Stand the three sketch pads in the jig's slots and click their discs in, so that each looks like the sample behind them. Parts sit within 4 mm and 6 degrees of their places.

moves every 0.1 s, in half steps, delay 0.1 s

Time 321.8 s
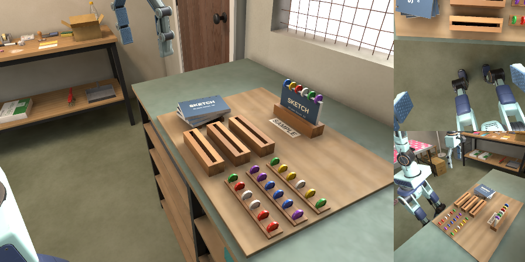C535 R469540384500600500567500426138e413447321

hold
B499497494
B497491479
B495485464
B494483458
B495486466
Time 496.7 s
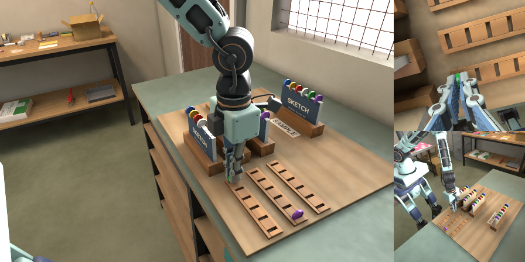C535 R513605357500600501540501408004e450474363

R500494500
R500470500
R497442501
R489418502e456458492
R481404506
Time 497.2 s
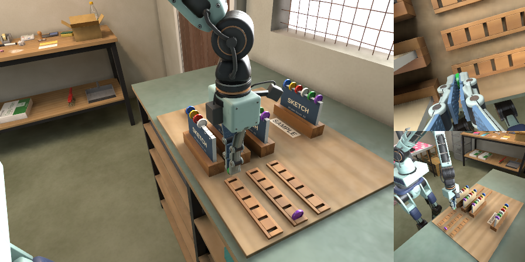C535 R512596357501600501540501408004e447470361

R471402511
R466412520
R460446550
R459486573e455504521
R467506571497498501500
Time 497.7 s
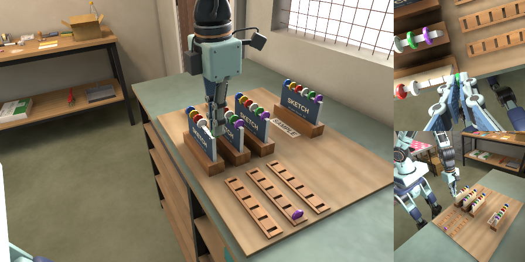C535 R504576363501600502540501408004e431458357

R479510550
R489508526
R496504511
R498500506
hold
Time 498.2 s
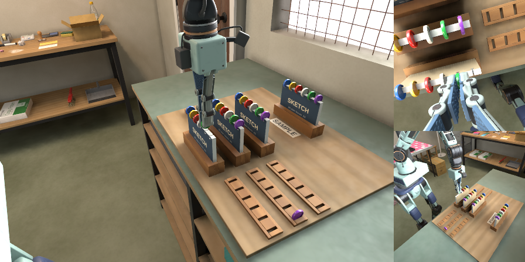C535 R499578375500600500541500409004e426460361

hold
hold
R500506500
R502514501500502500500
R502518501
R500516500
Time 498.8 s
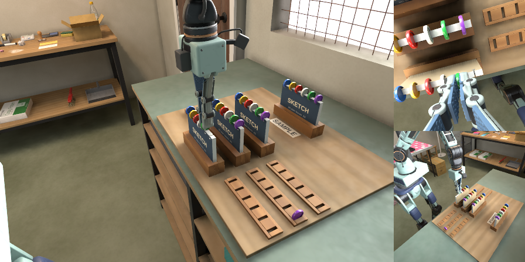C535 R499579375500600501540500408004e427461362

R499514497
R501512498
R500510500
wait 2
R498506499
R498502499500500500510
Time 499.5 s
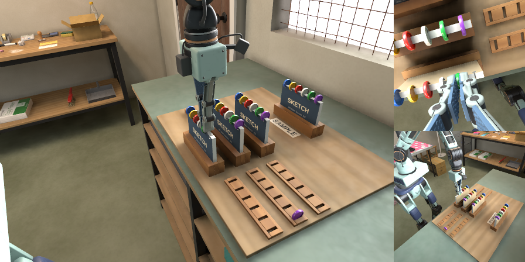C535 R499581375500600501540501408004e428462363

R500502500500500500507
hold
hold
R500494500
R500472500
